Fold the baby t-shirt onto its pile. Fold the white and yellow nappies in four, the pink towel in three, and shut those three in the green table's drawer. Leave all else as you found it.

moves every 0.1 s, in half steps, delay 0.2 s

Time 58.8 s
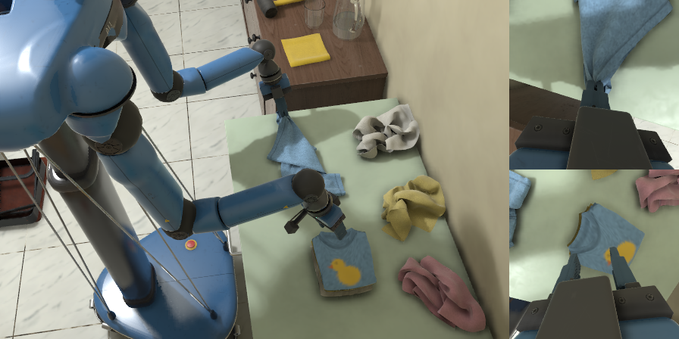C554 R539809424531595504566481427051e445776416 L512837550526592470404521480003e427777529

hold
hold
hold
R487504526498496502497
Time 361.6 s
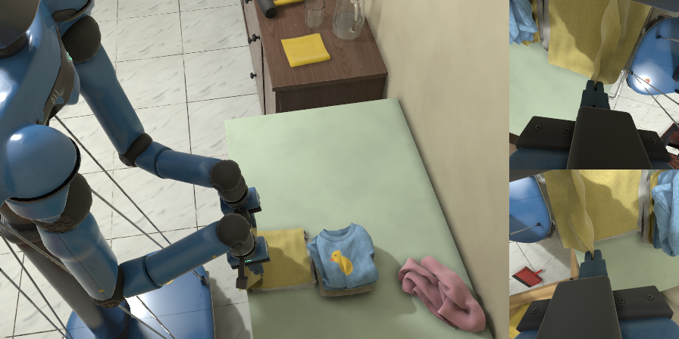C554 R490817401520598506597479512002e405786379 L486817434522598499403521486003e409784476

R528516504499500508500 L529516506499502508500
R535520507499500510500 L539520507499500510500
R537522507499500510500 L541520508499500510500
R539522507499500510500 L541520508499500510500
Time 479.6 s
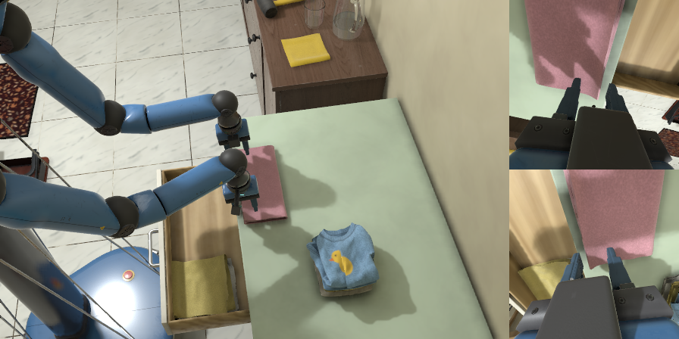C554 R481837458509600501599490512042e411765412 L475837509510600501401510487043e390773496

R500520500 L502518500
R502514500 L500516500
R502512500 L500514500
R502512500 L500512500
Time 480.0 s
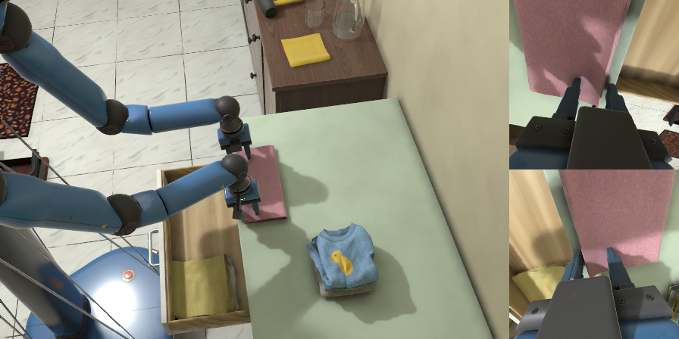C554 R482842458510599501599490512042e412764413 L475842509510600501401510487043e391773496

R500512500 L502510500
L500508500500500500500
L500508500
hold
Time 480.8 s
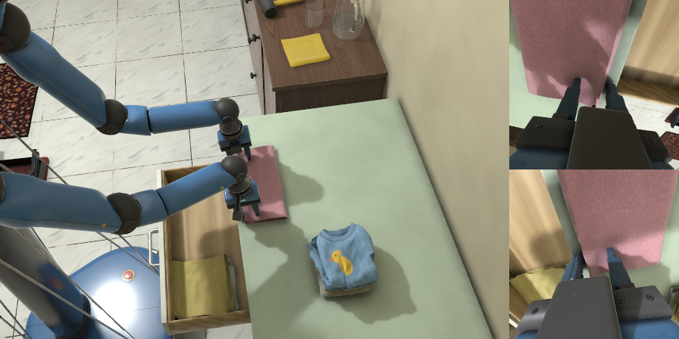C554 R482843458512599502599488512041e412764413 L476843509512599502402512487043e391773496

R504508501501500492488 L506506501501500492489
R506506499501500492500 L506506501501500492500
R506506499501498492487 L504506501499500492490
R506506499501500490500 L506504501499500490500
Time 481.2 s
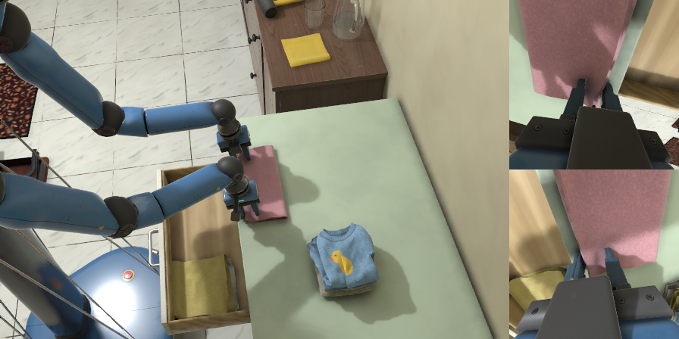C554 R483843458518598503598482512030e410766412 L477843509518598503403518487030e389774495

R506506501499500492490 L504506501501500492490
R508504499499500494500 L506506503501500494500
R506506499501500494493 L504506503501500496493
R506506501501500494500 L506504503501500496500
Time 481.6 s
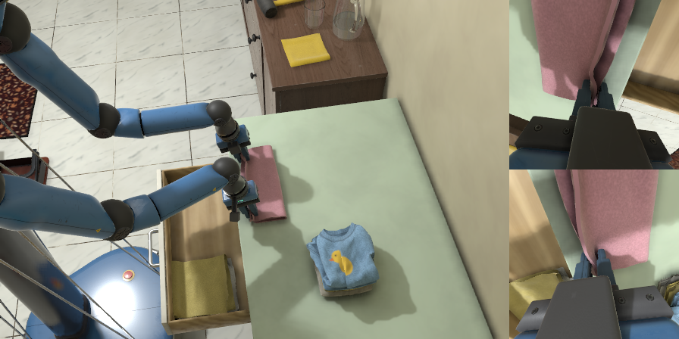C554 R485842459525597503596475512014e407767411 L478842509526597503404526488015e386775495

R504508499501500496495 L506504501501500496494
R506506499501500496495 L506504501501500496494
L506504503501500496494
hold
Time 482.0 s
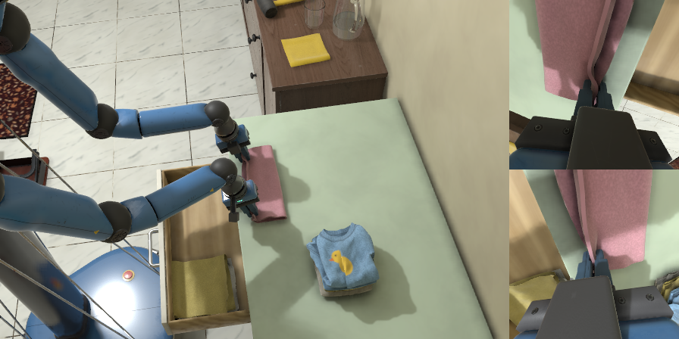C554 R486842459530595504595470512008e406768410 L479842510530595503405530488012e384776495

R502508498498500500500
hold
R502506498500500500500
hold
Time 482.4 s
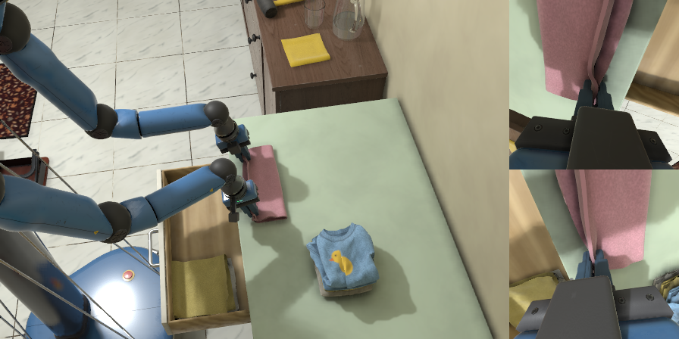C554 R486842459531595504594469512008e406768410 L479842510531595503406531488011e384776495

hold
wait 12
R498502498 L500498500
R497496495498500498500 L496492499502500498500
R493492495 L494488497
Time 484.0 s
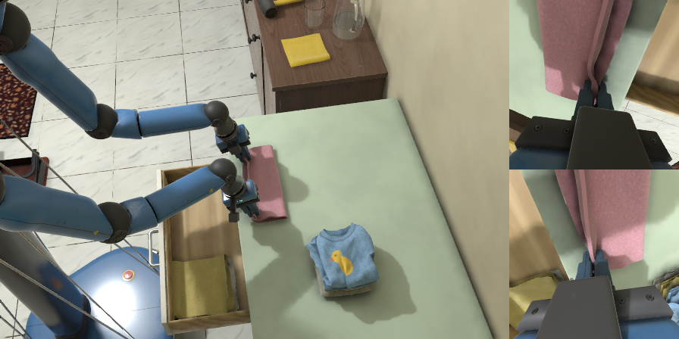C554 R486842459531595504594469512008e406769410 L479842510531595503406531488011e384776495

R489486494 L490484497500498498500
R483480492500500500500 L485478494
R477476489 L477476489
R470474484 L472474486
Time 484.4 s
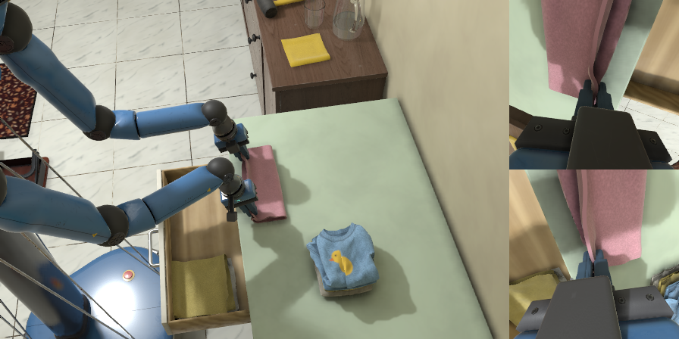C554 R485840458532595504594468512007e403770409 L478840509532595504406532488011e381777494

R468472483 L468472485
R466472483500500502500 L466472483500500502500
R468472483499500504500 L466472483499500504500
R470474486499500504500 L470472486499500504500
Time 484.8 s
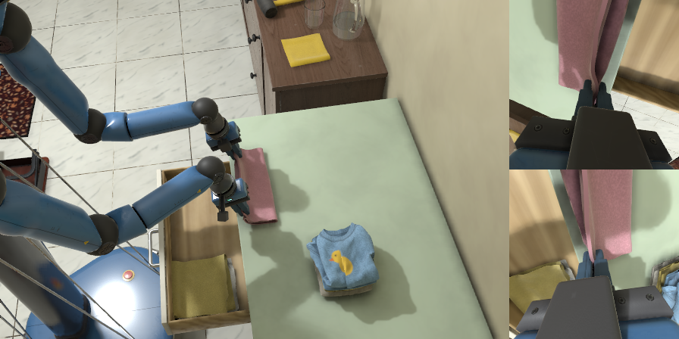C554 R478833455532595504594468512007e395774403 L471833506532595504406532488011e373779492

R471474488499500506500 L471474488499500506500
R473472488499500508500 L473472488499500508500
R474472486499500510500 L473472488499500510500
R473476488497500510500 L473476490499500510500
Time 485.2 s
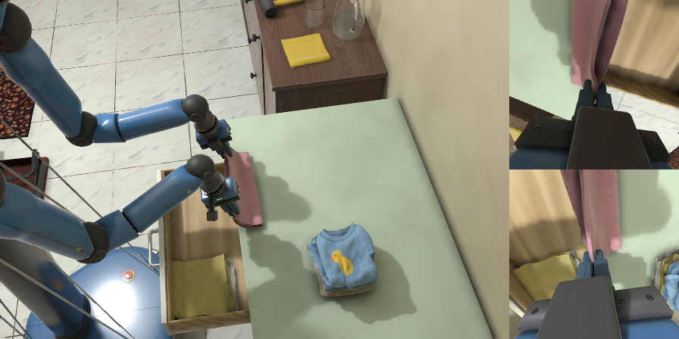C554 R471827452528596504595472512007e392776400 L465827503528596504405528488011e369779492

R475482490496500512500 L475482490499500510500
R475488494498500512500 L475488492498500512500
R477490495498500512500 L476490497498500514500
R478494495498500512500 L478494497498500512500
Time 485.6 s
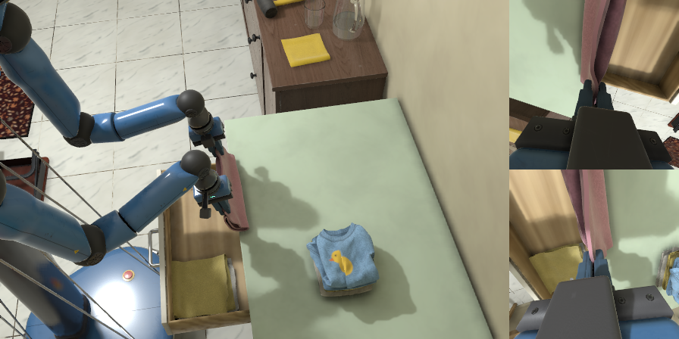C554 R466823450521598503597479513007e391776400 L460822501522598503403522488011e369779491

R482494497498502512500 L482496497499498510500
R488496498 L488498498
L496498499500500502500
hold
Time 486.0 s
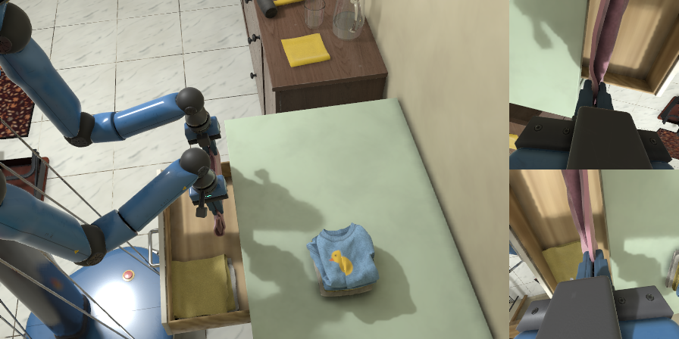C554 R461821449513599502598487512007e391776400 L455821500513599502402513487010e369779491

hold
hold
hold
hold
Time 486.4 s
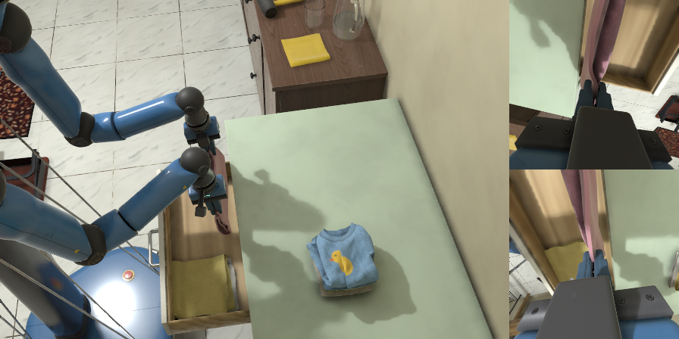C554 R461821449512599501598488512007e391776400 L454821500512599501402512488010e369779491

hold
hold
hold
hold
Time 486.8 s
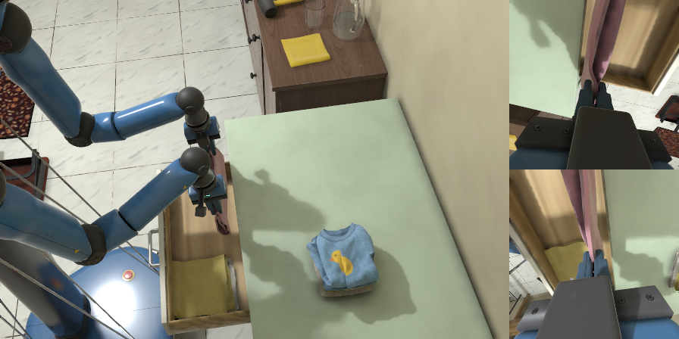C554 R461821449512599501598488512007e391776400 L454821500512599501402512488010e369779491

hold
hold
hold
hold
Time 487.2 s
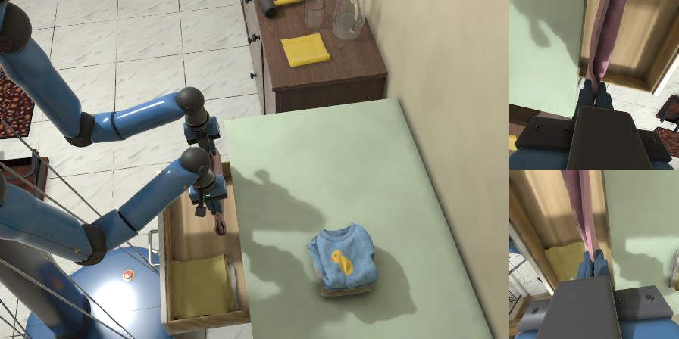C554 R461821449512599501598488512007e391776400 L454821500512599501402512488010e369779491

hold
hold
hold
hold
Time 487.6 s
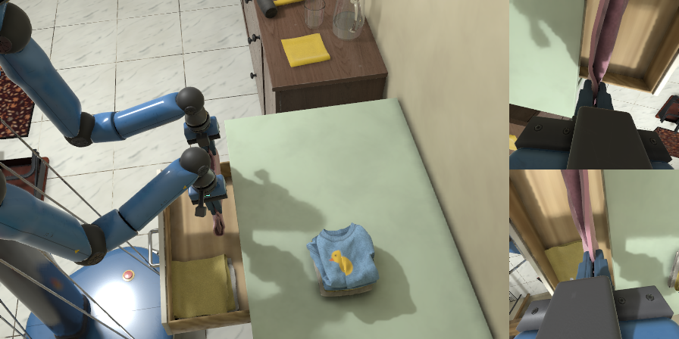C554 R461821449512599501598488512007e391776400 L454821500512599501402512488010e369779491

hold
hold
hold
hold
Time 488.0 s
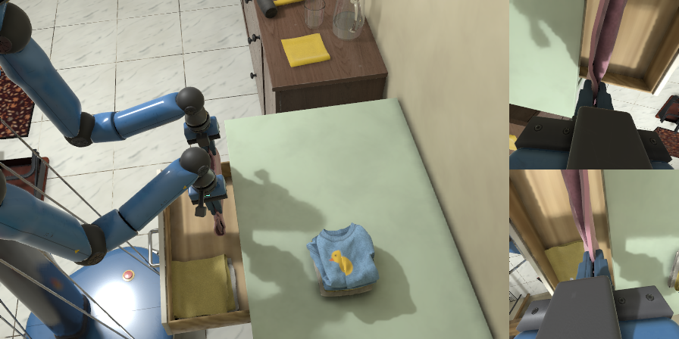C554 R461821449512599501598488512007e391776400 L454821500512599501402512488010e369779491

hold
hold
hold
hold
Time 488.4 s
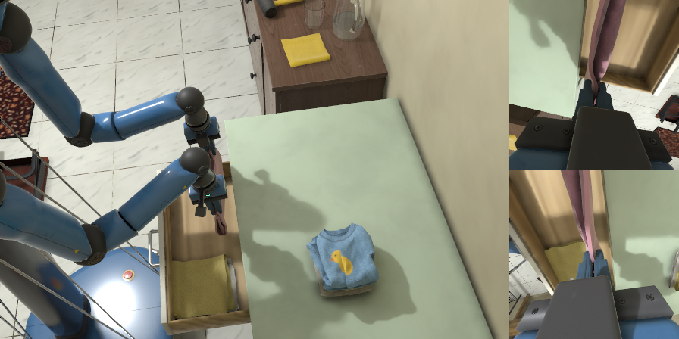C554 R461821449512599501598488512007e391776400 L454821500512599501402512488010e369779491

hold
hold
hold
hold
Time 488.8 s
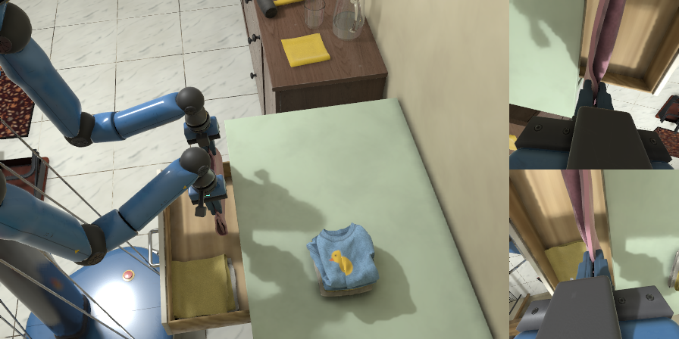C554 R461821449512599501598488512007e391776400 L454821500512599501402512488010e369779491

R502514498 L502514500
R504532499 L504530499
R504546499 L506544499
R506554499 L506554499
